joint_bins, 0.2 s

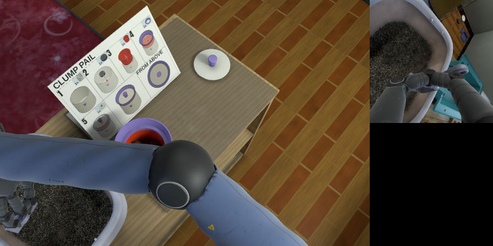R joints 120 -8 -135 56 -54 83 28, 837 197 221, -47 26 -85, -59 63 51, 0, tips 0 -2 164, 15 -26 119, -15 32 179. Torso joints 531. Base. Camera 444 -27 1173, 30 -26 -92, -65 -76 0

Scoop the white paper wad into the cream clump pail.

122 135 140 137 128 106 127 0 128 128 128 128 128 128 128 128 128 128 128 128 128
